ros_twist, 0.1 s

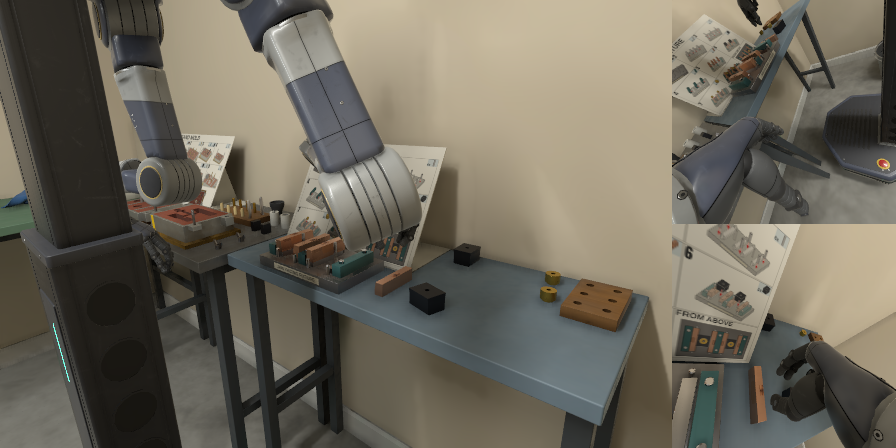R 368 -179 927, 8 -4 -100, 84 -53 9, 28, tips 15 25 124, 23 68 126, 7 69 125, -10 40 66, -21 39 60. L 53 321 837, 0 0 -100, -70 71 0, 96, tips 15 12 123, 21 -106 124, 4 -106 125, -13 -107 122, -28 -104 102. Base. Camera -251 -640 1203, 68 67 -30, 69 -72 -4

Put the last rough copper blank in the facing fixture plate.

right_twist: {linear: {x: -0.011, y: -0.004, z: -0.014}, angular: {x: -0.02, y: 0.02, z: -0.70}}
right_gripper: {position: 0.029}
right_thumb: {thumb_x: 0.000, thumb_y: 0.000, thumb_z: 0.000}
right_index: {index_x: 0.000, index_y: 0.000, index_z: 0.000}
right_middle: {middle_x: 0.000, middle_y: 0.000, middle_z: 0.000}
right_ring: {ring_x: 0.000, ring_y: 0.000, ring_z: 0.000}
right_little: {little_x: 0.000, little_y: 0.000, little_z: 0.000}
left_twist: {linear: {x: 0.000, y: 0.000, z: 0.000}, angular: {x: 0.00, y: 0.00, z: 0.00}}
left_gripper: {position: 0.096}
left_thumb: {thumb_x: 0.000, thumb_y: 0.000, thumb_z: 0.000}
left_index: {index_x: 0.000, index_y: 0.000, index_z: 0.000}
left_middle: {middle_x: 0.000, middle_y: 0.000, middle_z: 0.000}
left_ring: {ring_x: 0.000, ring_y: 0.000, ring_z: 0.000}
left_little: {little_x: 0.000, little_y: 0.000, little_z: 0.000}
cmd_vel: {linear: {x: 0.000, y: 0.000}, angular: {z: 0.00}}
